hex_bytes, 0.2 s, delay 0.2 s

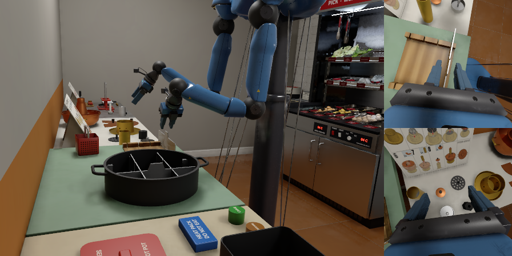R -313 204 1692, -61 79 5, -19 -21 96, 94. L -104 277 1352, -23 82 53, 92 0 40, 32. Base. Camera 1210, 1 21 98, 100 -4 0

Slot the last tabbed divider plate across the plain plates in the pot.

80080080080080080000080280A807800800800A83800800800
